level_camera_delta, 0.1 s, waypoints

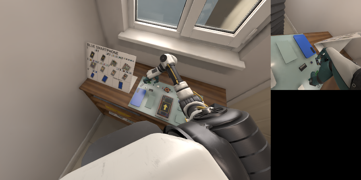R 122 632 460, -2 100 -7, -99 -3 -11, 33, tips 15 13 112, 15 79 111, 6 43 74, -10 40 66, -22 39 60. Base. Camera 708, 0 85 53, 100 0 0

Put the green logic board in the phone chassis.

R499500513497507501495t500502498i500499499m500500500r500500500l500500500 B500500500
